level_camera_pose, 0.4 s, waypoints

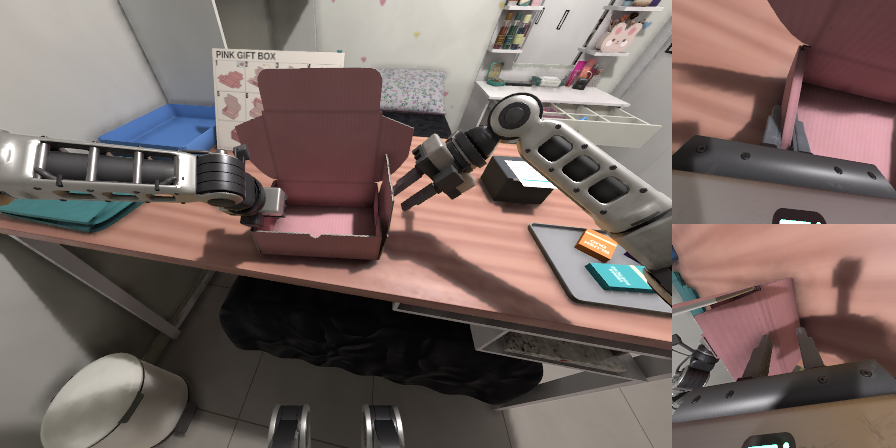R 130 291 355, -64 77 5, 76 64 -6, 35. L -149 355 379, 6 83 56, 100 -2 -8, 9. Base. Head 0 46. Camera 384, 0 72 70, 100 0 0
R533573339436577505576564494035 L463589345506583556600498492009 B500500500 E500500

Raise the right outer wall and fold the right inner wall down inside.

R532573339436577505576564494036 L463590345504583556600501492000
